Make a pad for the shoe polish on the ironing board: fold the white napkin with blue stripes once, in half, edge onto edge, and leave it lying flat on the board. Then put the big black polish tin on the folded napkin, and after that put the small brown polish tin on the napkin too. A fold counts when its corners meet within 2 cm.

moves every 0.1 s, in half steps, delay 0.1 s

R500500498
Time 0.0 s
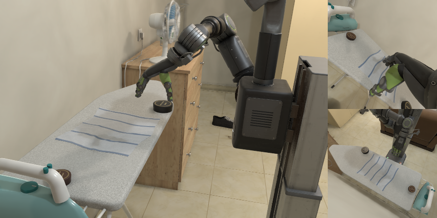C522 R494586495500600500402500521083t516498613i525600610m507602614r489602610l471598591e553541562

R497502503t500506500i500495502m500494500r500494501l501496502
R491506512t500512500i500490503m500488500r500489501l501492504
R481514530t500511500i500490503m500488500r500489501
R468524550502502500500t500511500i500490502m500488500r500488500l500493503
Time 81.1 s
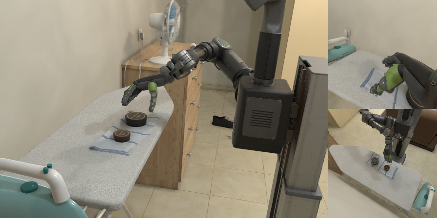C522 R481598506478583449403487521078t516503613i525596611m506598615r489598611l471594593e557567591

hold
hold
hold
hold
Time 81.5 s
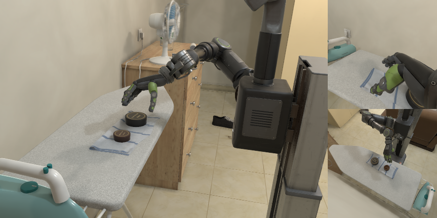C522 R481598506478583449403487521078t516503613i525596611m506598615r489598611l471594593e557567591

done
